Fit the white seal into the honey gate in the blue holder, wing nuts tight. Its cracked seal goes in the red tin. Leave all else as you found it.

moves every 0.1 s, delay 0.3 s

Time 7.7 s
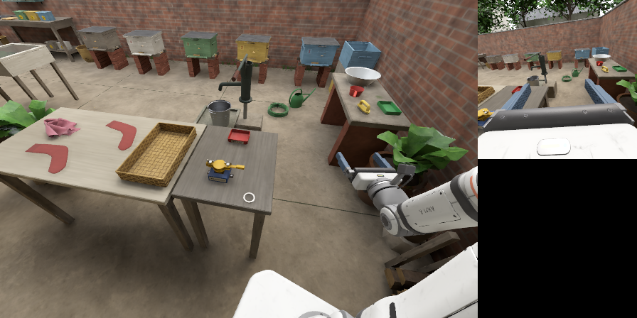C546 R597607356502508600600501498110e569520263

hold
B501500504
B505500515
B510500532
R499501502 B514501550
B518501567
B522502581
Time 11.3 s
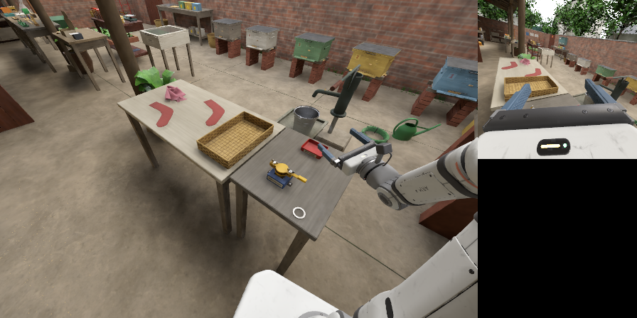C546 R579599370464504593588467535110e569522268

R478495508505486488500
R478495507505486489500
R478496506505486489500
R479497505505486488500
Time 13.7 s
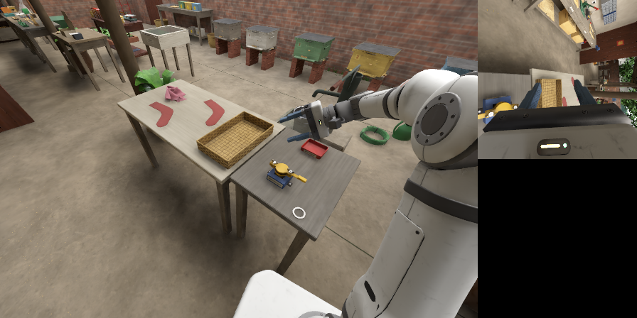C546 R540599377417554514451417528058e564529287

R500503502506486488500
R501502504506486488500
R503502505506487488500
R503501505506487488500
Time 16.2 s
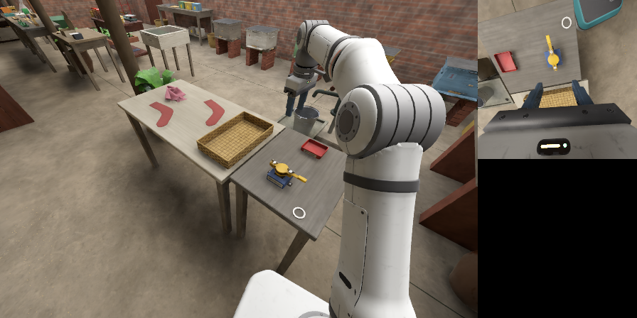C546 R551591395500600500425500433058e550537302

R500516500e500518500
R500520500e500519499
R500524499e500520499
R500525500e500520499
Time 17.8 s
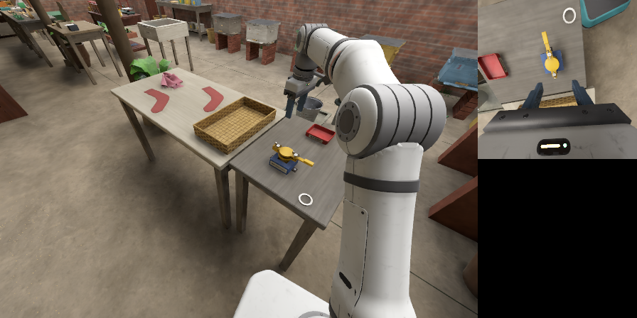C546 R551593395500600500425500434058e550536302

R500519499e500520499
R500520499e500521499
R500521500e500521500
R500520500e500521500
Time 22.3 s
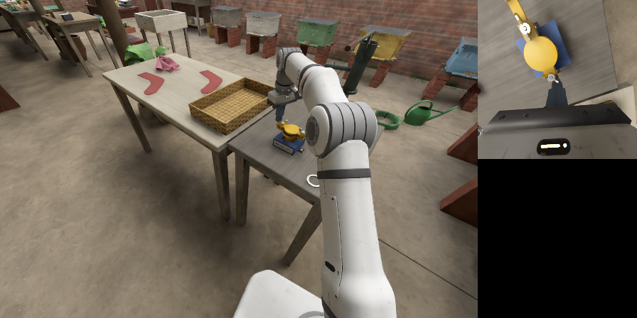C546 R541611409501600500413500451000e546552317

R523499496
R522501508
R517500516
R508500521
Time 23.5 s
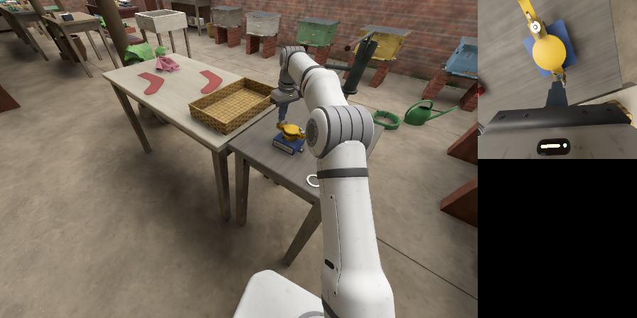C546 R543611411501600500413500451000e546553318

R515499482
R521499491
R523500502
R519500512
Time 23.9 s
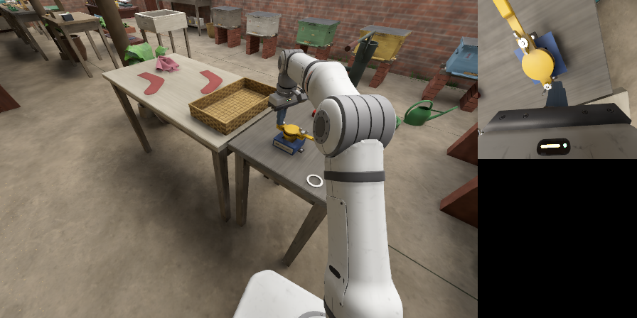C546 R543611403500600500413500450000e546546311

R514500519500500499500
R502500522
R491500521
R482500515
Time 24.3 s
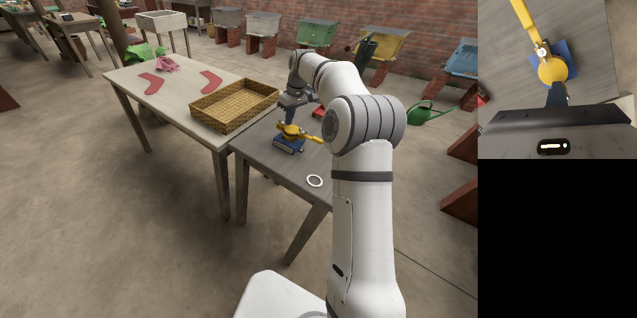C546 R551610405500600500413500450000e550546311

R477500507
R478499495
R481499486
R489499479
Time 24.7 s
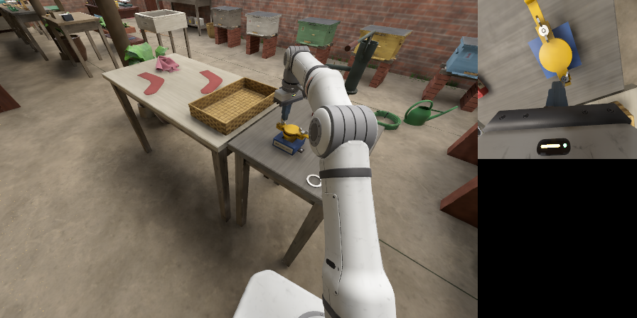C546 R546611412501600500413500450000e548555319

R500499477
R511499480
R519499485
R523499497
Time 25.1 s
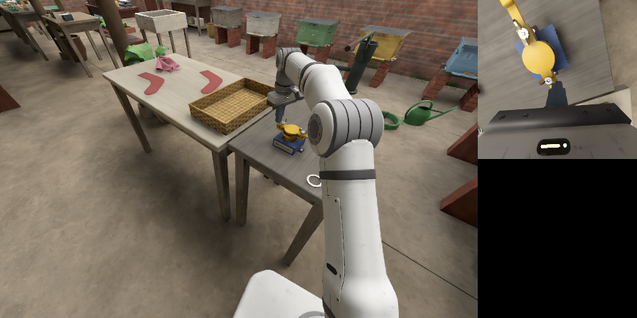C546 R541611405500600501413501450000e546547312

R522500507
R516500516
R508500521500499500500
R496500522
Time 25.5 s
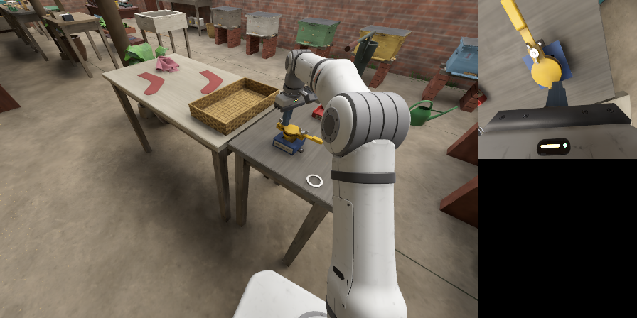C546 R550610403500600500414500450000e550545310

R487500518
R479500511
R476500502
R479499490
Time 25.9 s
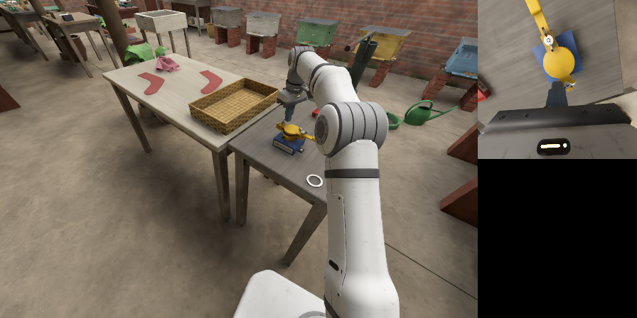C546 R550610411500600500414500449000e550552317

R483499482
R495499477
R505499478
R512499483
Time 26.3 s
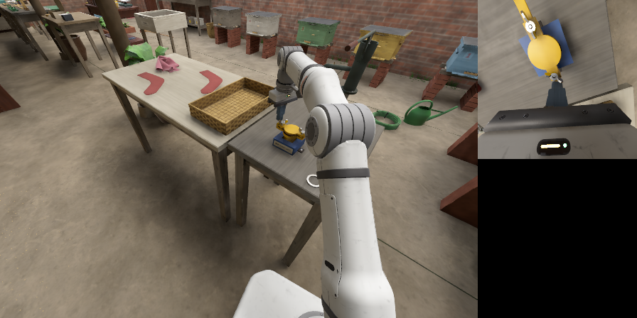C546 R542610410500600500414500449000e546553318

R514498489
R509495496
R502490499499500500518
R499490504
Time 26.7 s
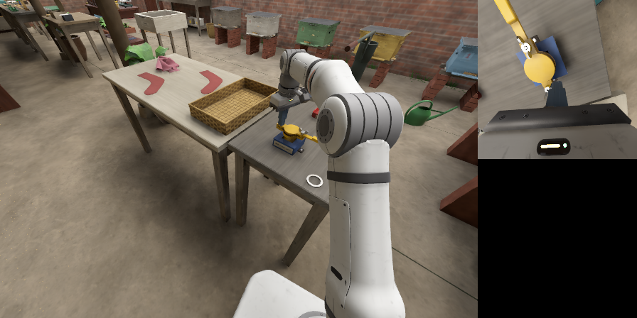C546 R545610402500600501414500449000e547543309

R501494508
R503498513
R503500513
R501506509
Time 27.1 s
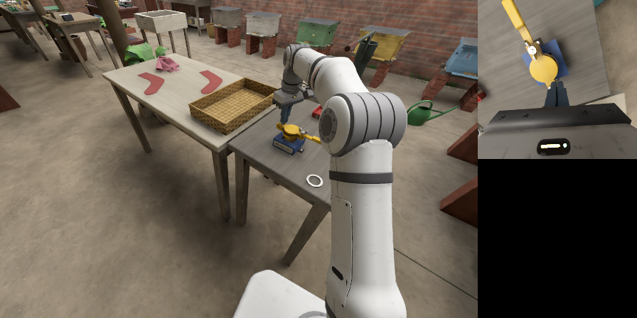C546 R546607403500600500414500449010e548545310

R500509504
R500509501
R500507500
hold
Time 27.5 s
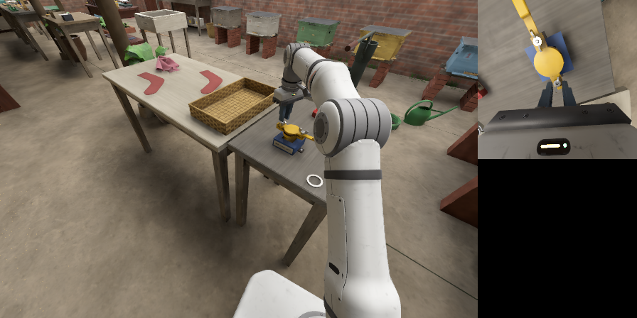C546 R546608407500600500414500449018e548549314

hold
hold
R500500500500500500482
hold
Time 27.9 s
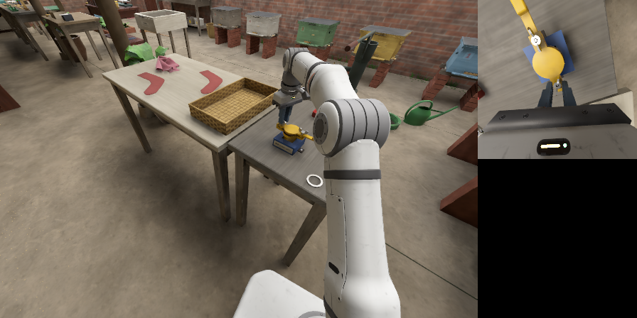C546 R546610407500600500414500449018e548549314

hold
hold
hold
hold
hold
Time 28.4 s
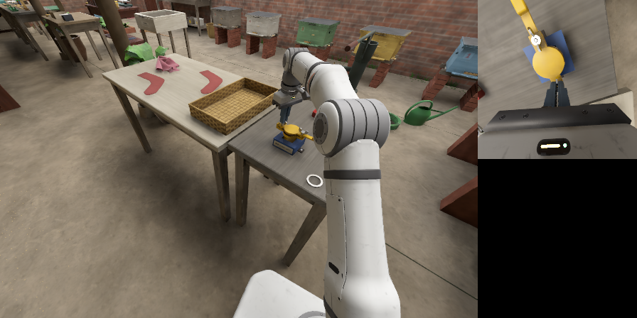C546 R546610407500600500414500449003e548549314

hold
R500500499500477500500
R500500499500454499500
R500500499500445499500
R500499499500448500500
R500498500500467500500
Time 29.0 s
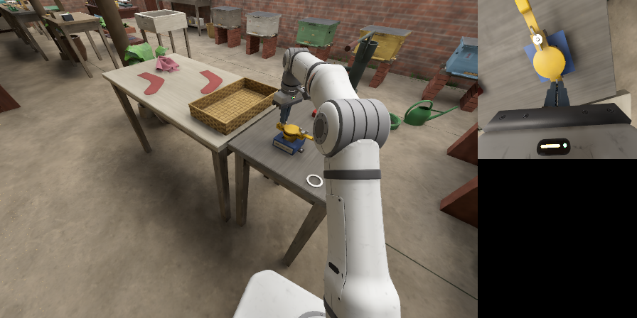C546 R546610407500600500428500431003e548549314

R500497500
hold
R500499500
hold
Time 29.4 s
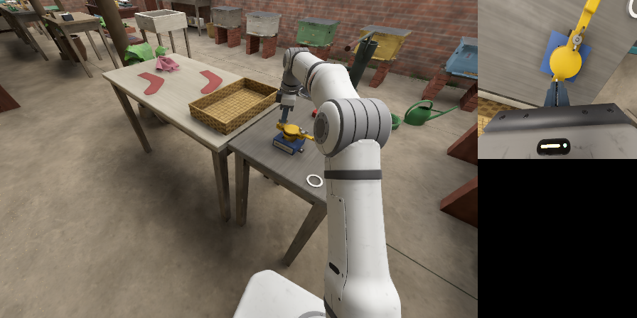C546 R546610407500600500478500403003e548549314

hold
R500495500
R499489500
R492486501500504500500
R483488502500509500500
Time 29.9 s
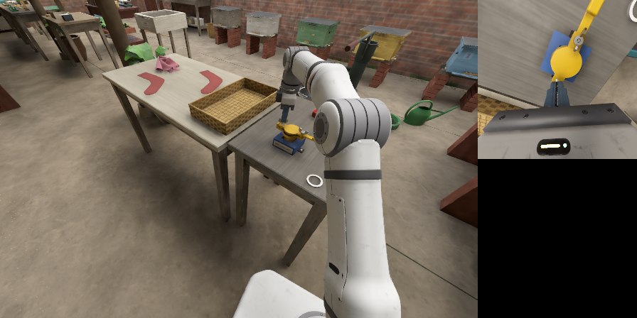C546 R546609407500600500479500402003e548549314

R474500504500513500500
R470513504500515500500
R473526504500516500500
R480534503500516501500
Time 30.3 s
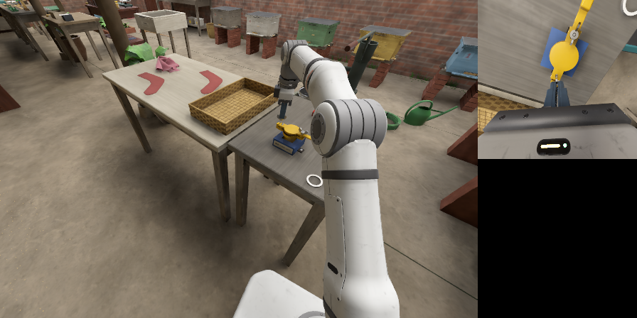C546 R543605408500600500473500404003e546550315

R487537503500515501500
R492537502500515500500
R495533501500513500500
R498526500500510500500
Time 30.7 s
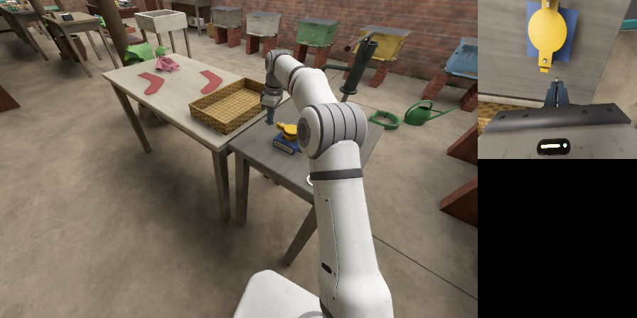C546 R531617410500600500449500414003e541553318

R499518499
R500512500500502500500
R500507500
R500505500
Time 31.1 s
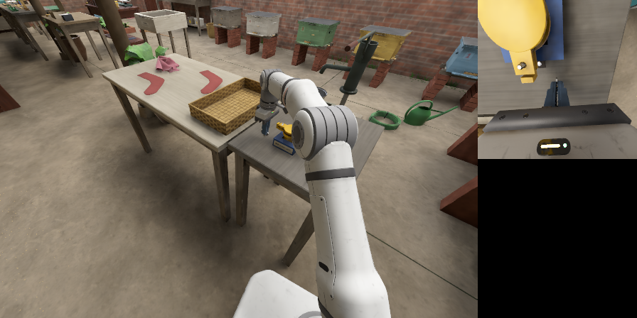C546 R530630410500600500435500424003e540556319

hold
R500501499500499500516
hold
R500500500500500500500
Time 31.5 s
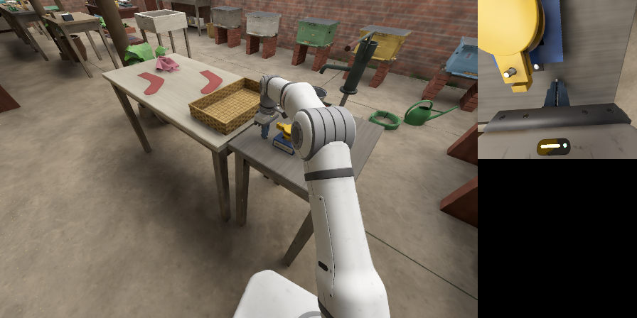C546 R529632410500600500434500425003e540556320

hold
hold
hold
hold
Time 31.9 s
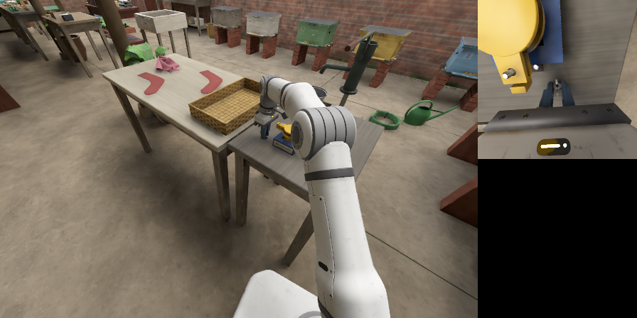C546 R530633410500600500434500425018e540556319

hold
R500492499
R500483499500500500482
R501474499500502500500
R503470499500505500500
R508462497500507500500
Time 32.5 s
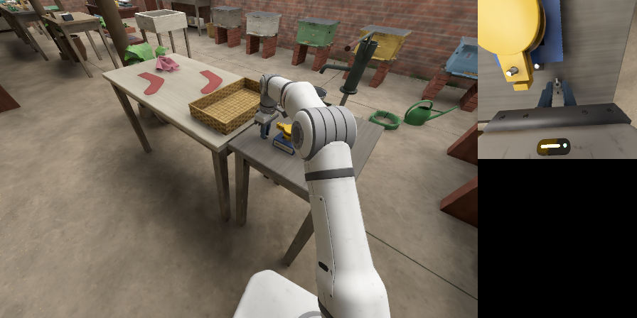C546 R530629410500600500434500425019e540555319

R514458495500508500500
R523460492500509500500
R531467489500509500500
R539477486500509500500
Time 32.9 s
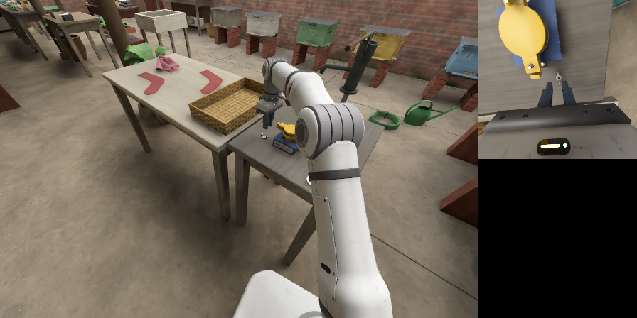C546 R532616409500600500429500430019e541553317

R543486485500509500500
R544495485500509500500
R543503485499508500500
R537510487499507500500
